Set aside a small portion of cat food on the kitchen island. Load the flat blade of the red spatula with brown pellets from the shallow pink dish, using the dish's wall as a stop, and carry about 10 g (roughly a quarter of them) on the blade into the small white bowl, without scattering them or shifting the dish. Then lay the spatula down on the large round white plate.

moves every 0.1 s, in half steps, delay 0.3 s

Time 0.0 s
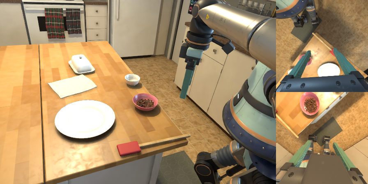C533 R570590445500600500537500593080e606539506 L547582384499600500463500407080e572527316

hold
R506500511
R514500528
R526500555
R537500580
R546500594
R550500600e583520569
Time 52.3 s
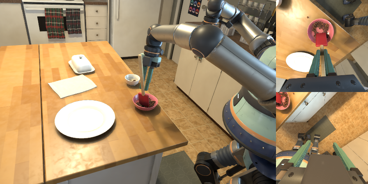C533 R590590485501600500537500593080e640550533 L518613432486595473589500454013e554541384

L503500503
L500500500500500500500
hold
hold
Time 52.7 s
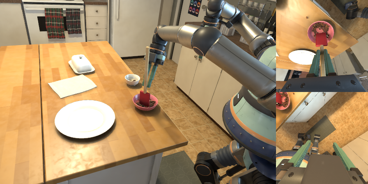C533 R590591485500600500537500593080e640550533 L521612436479588458589500454013e559545396

hold
hold
hold
hold
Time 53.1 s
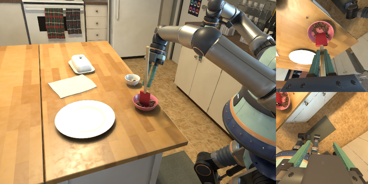C533 R590590485500600500537500593080e640550533 L521612436479588459589500454013e559545396

hold
hold
hold
hold
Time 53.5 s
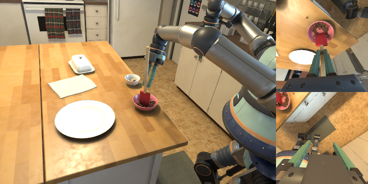C533 R590590485500600500537500593080e640550533 L521612436479588459589500454013e559545396

hold
hold
hold
hold
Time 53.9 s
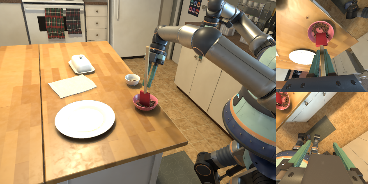C533 R590590485500600500537500593080e640550533 L521612436479588459589500454013e559545396

hold
hold
hold
hold
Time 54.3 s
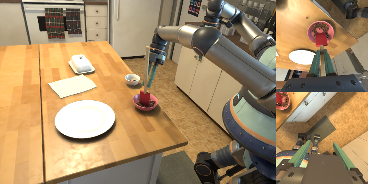C533 R590590485500600500537500593080e640550533 L521612436479588459589500454013e559545396

hold
hold
hold
hold
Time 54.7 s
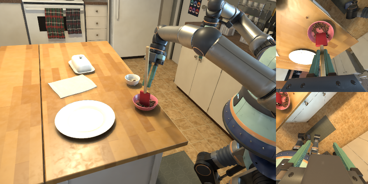C533 R590590485500600500537500593080e640550533 L521612436479588459589500454013e559545396

hold
hold
hold
hold
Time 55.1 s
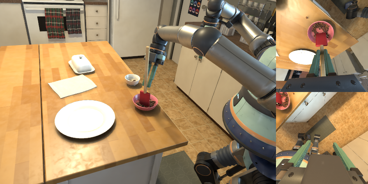C533 R590590485500600500537500593080e640550533 L521612436479588459589500454013e559545396

hold
hold
hold
hold
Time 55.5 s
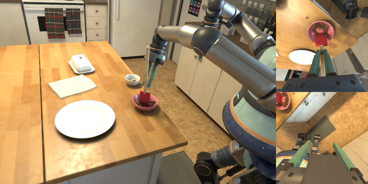C533 R590590485500600500537500593080e640550533 L521612436479588459589500454013e559545396

hold
hold
hold
hold
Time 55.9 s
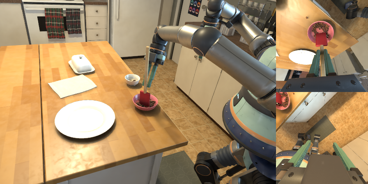C533 R590590485500600500537500593080e640550533 L521612436479588459589500454013e559545396

hold
hold
hold
hold
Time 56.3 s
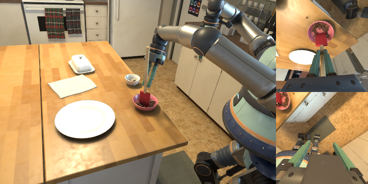C533 R590590485500600500537500593080e640550533 L521612436479588459589500454013e559545396

hold
hold
hold
hold
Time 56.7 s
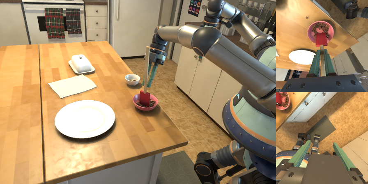C533 R590590485500600500537500593080e640550533 L521612436479588459589500454013e559545396

hold
hold
hold
hold
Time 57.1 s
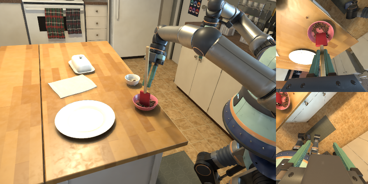C533 R590590485500600500537500593080e640550533 L521612436479588459589500454013e559545396

hold
hold
hold
hold
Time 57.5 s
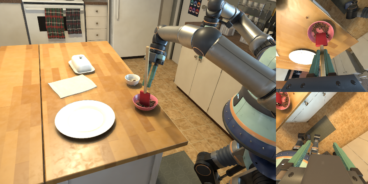C533 R590590485500600500537500593080e640550533 L521612436479588459589500454013e559545396

hold
hold
hold
hold
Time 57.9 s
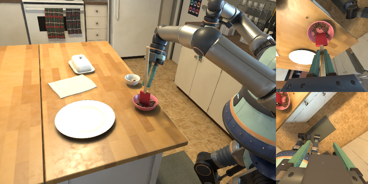C533 R590590485500600500537500593080e640550533 L521612436479588459589500454013e559545396

hold
hold
hold
hold
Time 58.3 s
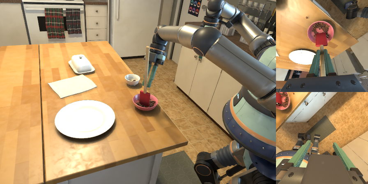C533 R590590485500600500537500593080e640550533 L521612436479588459589500454013e559545396

hold
hold
hold
hold
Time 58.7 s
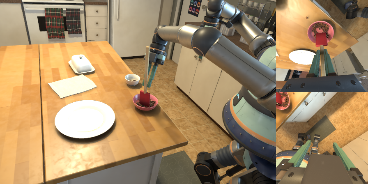C533 R590590485500600500537500593080e640550533 L521612436479588459589500454013e559545396

hold
hold
hold
hold
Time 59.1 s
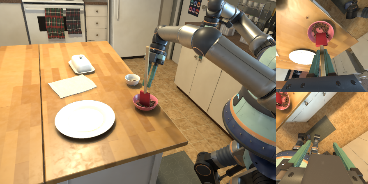C533 R590590485500600500537500593080e640550533 L521612436479588459589500454013e559545396

L503500503
L505502509
L507502514
L508500517
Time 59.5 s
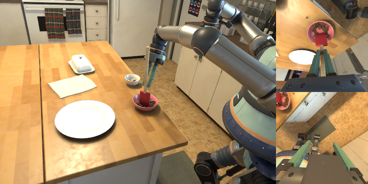C533 R590590485500600500537500593080e640550533 L521612436479588459589500454013e559545396

L508500517
L508502517
L507502514
L506500511505500498500
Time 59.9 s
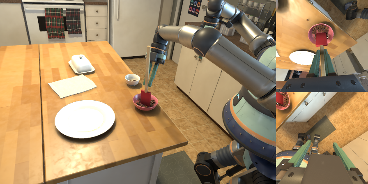C533 R590590485500600500537500593080e640550533 L522612439479588458589500454013e560546398

L500502500515500491500
L493502486523500486500
L489504480529500484500
L488506477531500483500
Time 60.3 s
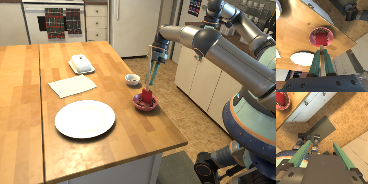C533 R590590486500600500537500593080e640550533 L524613442480590461589500454013e559547398

L488510477533498484500
L488512477533498484500
L489514475534500482500
L489514475532500481500
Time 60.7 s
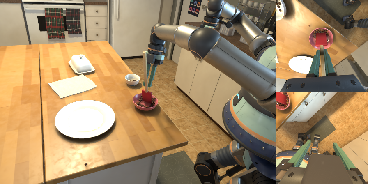C533 R590590485500600500537500593080e640550533 L521614438490598481588500453013e551544381

L490516478532500481500
L489518480531500483500
L490520483534500482500
L491522485534500482500
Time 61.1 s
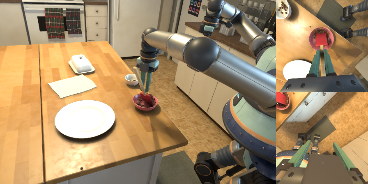C533 R590590485500600500537500593080e640550533 L519616433502600503589500454013e546546367

L493524486531500483500
L493524486533500484500
L495526487531500483500e500544454
L494526489531500483500
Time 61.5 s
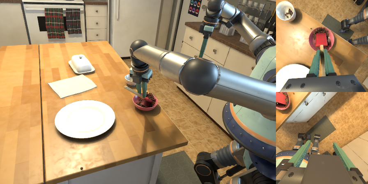C533 R590590485500600500537500593080e640550533 L517621429515595527588500453013e543554352

L495526491531498483500
L495526491531498485500
L495518491528500486500
L493506490525500487500
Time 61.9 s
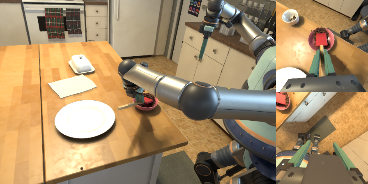C533 R590590485500600500537500593080e640550533 L515626426526583549588500453013e543565342

L493502486523500486500
L492500483525500487500
L493498486523500488500
L493496490517498490500
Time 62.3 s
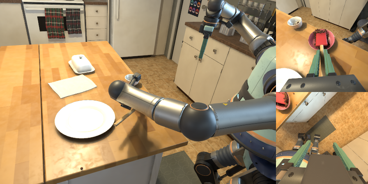C533 R590590485500600500537500593080e640550533 L514630425534568565588500453013e544575337

L497498497511500496500
hold
L500500500500500500500
hold
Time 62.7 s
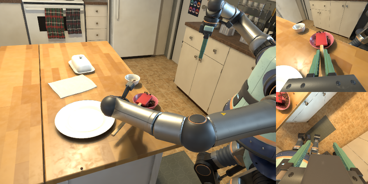C533 R590590485500600500537500593080e640550533 L513629422539553575589500454013e545582335

hold
hold
hold
L500496500
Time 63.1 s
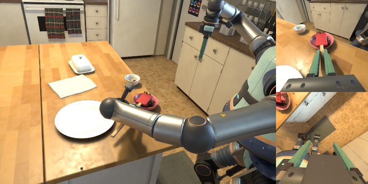C533 R590590485500600500537500593080e640550533 L513629421540551576589500453013e545582335

L500494500
L498492499501500498500
L497488503503498499500
L495486511503494499500
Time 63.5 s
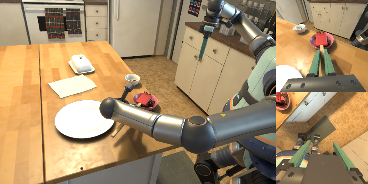C533 R590590485500600500537500593080e640550533 L513629421540551576589500454013e545582335

L493488521501490498500
L492492534500486500500
L491494544500484500500
L492496553500482500500
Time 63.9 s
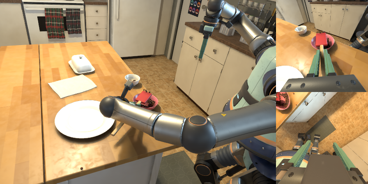C533 R590590485500600500537500593080e640550533 L512627422539550577589500455013e545582335

L490498557499480502500
L491500560499478502500e493490516
L490500557500478500500
L491500560500480500500
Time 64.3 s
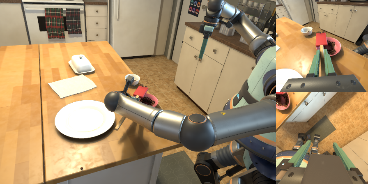C533 R590590485500600500537500593080e640550533 L510625431530550581594499466013e545581336

L491498561500480500500
L491498561500480500500
L492500558497480501500
L495500552497482501500
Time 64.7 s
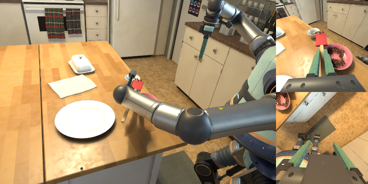C533 R590590485500600500537500593080e640550533 L508625444517551585598500481013e543580340

L494498543500484500500
L496500529500490500500
L496498518500494500500
hold
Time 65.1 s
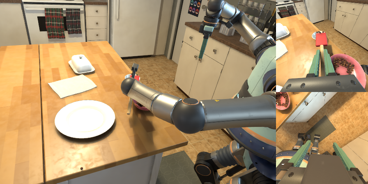C533 R590590485500600500537500593080e640550533 L507625457504552586600500495013e542578347

L499500502
hold
hold
L500498500496500500500
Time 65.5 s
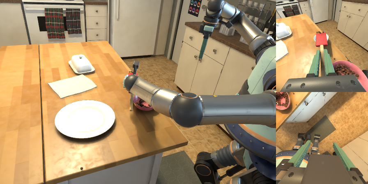C533 R590590485500600500537500593080e640550533 L506625461500551586600500500013e542576351

L500496500489500500500
L501494503482500501500
L500494504476500500500
L500492504474500500500
L500490504472500499500
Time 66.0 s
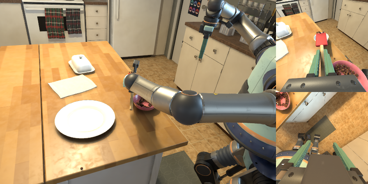C533 R590590485500600500537500593080e640550533 L506625461500554584600500500013e541574352

L499486506470500500500
L499482508469500502500
L500480511467500501500
L500480511470500500500
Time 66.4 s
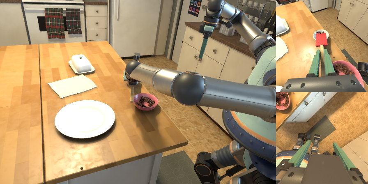C533 R590590485500600500537500593080e640550533 L506623462500569572600500500013e542564360

L500484509476500500500
L499486506482500501500
L500494504489500500500
L499498502
